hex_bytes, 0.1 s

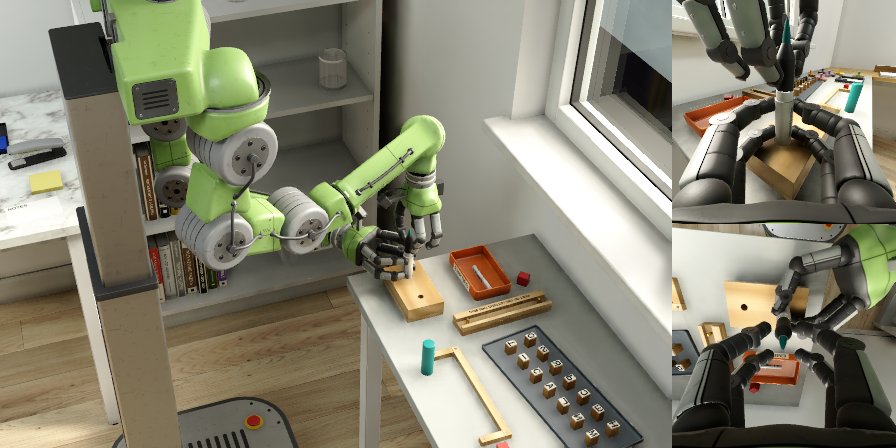R 159 1256 1558, 0 100 -1, -42 0 91, 26, tips 19 -21 146, 18 21 147, -18 20 146, -18 -21 147. L 140 1314 1552, 81 0 -59, -59 0 -81, 12, tips 18 14 145, 18 -14 146, -18 -15 146, -18 14 145. Base. Camera 1382, 0 61 79, 100 1 0

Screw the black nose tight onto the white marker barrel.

7FB81F7FC8158135E0CA6800800800800800800800800800800800800800800800800800800FF0800800800800800800800800800800800800800800800
